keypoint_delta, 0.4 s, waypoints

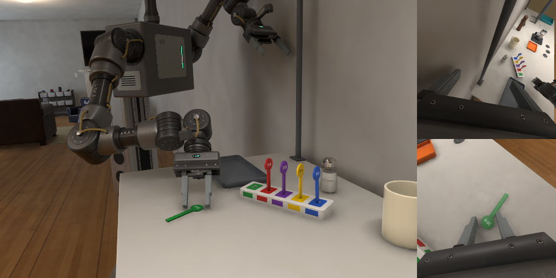R -44 298 667, -4 71 -70, -100 0 5, 41. L 229 -45 1103, 42 65 -63, -82 -2 -57, 110. Camera 315, -1 22 98, 100 5 0

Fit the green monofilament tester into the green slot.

R500501500495499500505499499 L500500500
